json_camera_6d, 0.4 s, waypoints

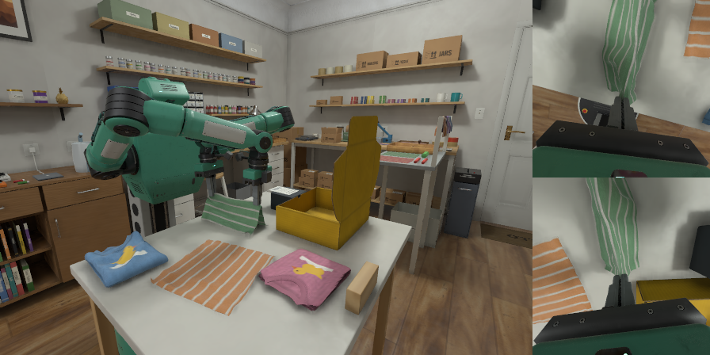R -32 83 867, -4 96 27, 52 -22 83, 2. L -208 59 968, 8 98 19, -52 21 -83, 2. Base. Camera 401, 0 -97 -25
{"right": {"position": [-0.032, 0.083, 0.867], "rotation": [-0.855, -0.173, 0.489, 0.518, -0.215, 0.828], "gripper": 0.002}, "left": {"position": [-0.208, 0.059, 0.968], "rotation": [0.848, 0.036, -0.529, -0.525, 0.207, -0.826], "gripper": 0.002}, "base": [0.000, 0.000, 0.000]}

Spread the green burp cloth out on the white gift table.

{"right": {"position": [-0.007, 0.041, 0.898], "rotation": [-0.855, -0.174, 0.489, 0.518, -0.214, 0.828], "gripper": 0.003}, "left": {"position": [-0.182, 0.018, 1.000], "rotation": [0.848, 0.038, -0.529, -0.525, 0.210, -0.825], "gripper": 0.001}, "base": [0.000, 0.000, 0.000]}
